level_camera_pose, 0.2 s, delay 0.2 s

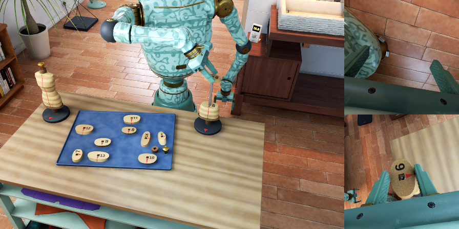R 169 736 1112, 64 76 -11, -29 10 -95, 45. L 355 1400 1721, 0 100 0, 98 0 -21, 110. Base. Camera 1862, 0 65 76, 100 0 0
R542684528564576489471510405045 L589850680500600500598500479110 B500500500

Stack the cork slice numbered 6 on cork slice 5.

R542696528564576489471510405043
